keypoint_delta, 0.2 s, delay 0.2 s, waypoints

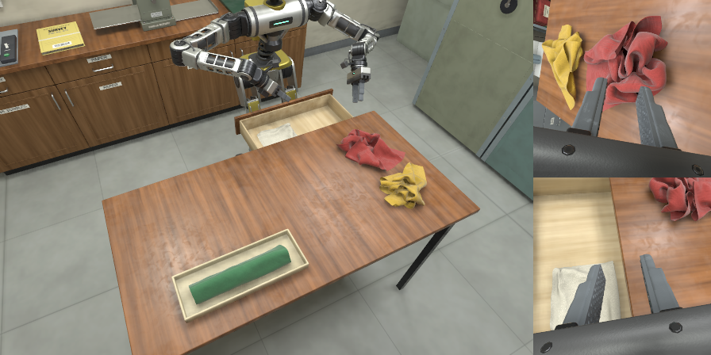R 79 838 1152, 72 68 15, 42 -26 -87, 37. L 396 872 1186, -2 66 -75, -30 71 64, 31. Base. Camera 1845, 0 76 65, 100 -1 0

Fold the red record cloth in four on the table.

R499499501501501498500501497 L504517441503515523495529521 B500500500
